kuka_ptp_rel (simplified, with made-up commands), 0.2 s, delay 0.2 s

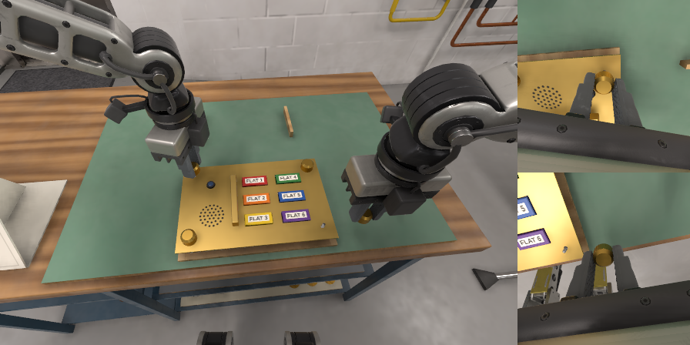R joints 102 53 -111 136 -93 77 -103, 297 -173 96, 0 0 -100, 10 -100 0, 24. L joints 115 29 -130 110 -76 58 147, 405 130 82, 0 1 -100, 98 -21 0, 24. Torso joints 425. Base. Head 0 53. Camera 114 0 449, 60 0 -80, 0 -100 0

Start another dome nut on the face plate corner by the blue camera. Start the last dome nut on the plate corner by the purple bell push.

R: PTP_REL {A1 -1.00, A2 -4.59, A3 1.28, A4 -1.16, A5 0.24, A6 -0.01, A7 -15.00}
R: GRIP(0.5)
L: GRIP(1.0)
